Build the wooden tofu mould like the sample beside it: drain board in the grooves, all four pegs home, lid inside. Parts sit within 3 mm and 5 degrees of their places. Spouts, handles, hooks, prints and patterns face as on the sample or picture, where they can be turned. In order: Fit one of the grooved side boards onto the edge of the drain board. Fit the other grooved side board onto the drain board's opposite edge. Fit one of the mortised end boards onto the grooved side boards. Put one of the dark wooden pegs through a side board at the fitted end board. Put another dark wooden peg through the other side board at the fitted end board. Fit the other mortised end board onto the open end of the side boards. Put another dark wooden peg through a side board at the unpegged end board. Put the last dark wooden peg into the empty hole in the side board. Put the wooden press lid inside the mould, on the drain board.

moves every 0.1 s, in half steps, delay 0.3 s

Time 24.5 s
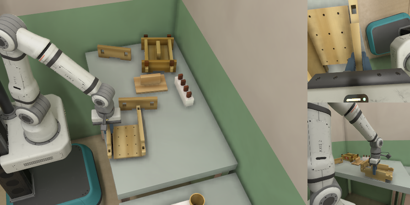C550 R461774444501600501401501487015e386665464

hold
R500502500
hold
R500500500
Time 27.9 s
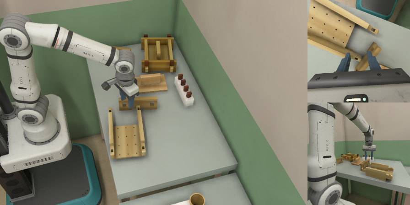C550 R479755469500600500439500580044e391665466

R525506535500540500500
R525510535500540500500
R523512533502540500500
R519520530502534500500
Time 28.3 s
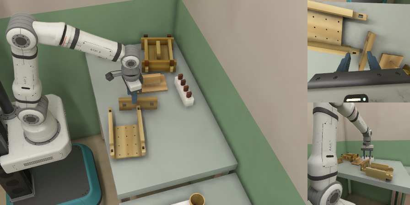C550 R484756476500600500464501593044e396666467

R515526524500526500500
R510520514500514500500
hold
hold
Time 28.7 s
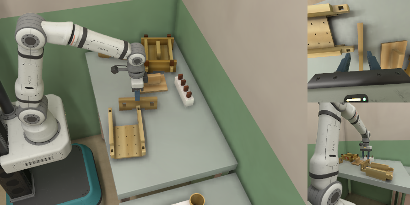C550 R489759483500600500489500599044e402667469

hold
R484500498
R468502497
R466514497
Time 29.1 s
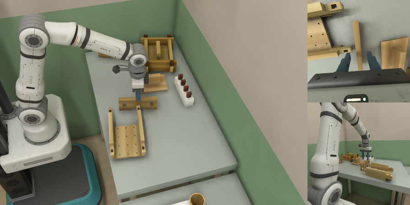C550 R490761484500600500494500600044e405668470

R476530499
R488548500
R494554500500500500484
R498548500
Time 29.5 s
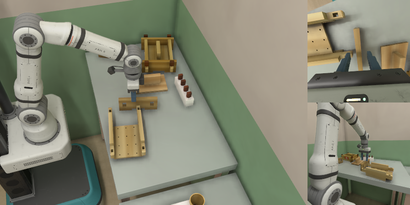C550 R484763484500600500493500600044e401667469

R500534500
R500516500
hold
hold
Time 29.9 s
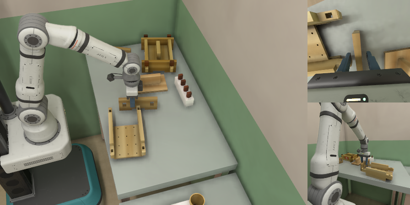C550 R483773484500600500493500600037e404668470

R500498498500500500472
hold
R500500500
hold
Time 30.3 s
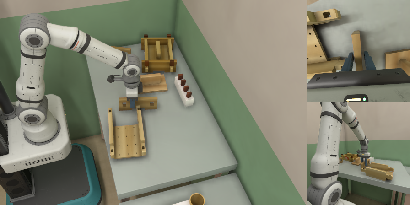C550 R483775484500600500493500600024e405668470

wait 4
R500502500
hold
hold
R498480500
R496454500
R488426498
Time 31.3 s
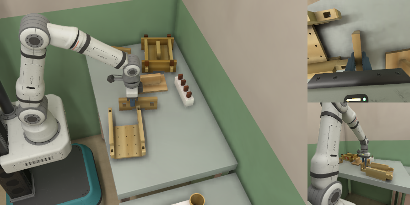C550 R483774484500600500493500600015e405668470

R476416495500498498500
R456436491500494500500
R442468489500492500500
R442510487500492502500
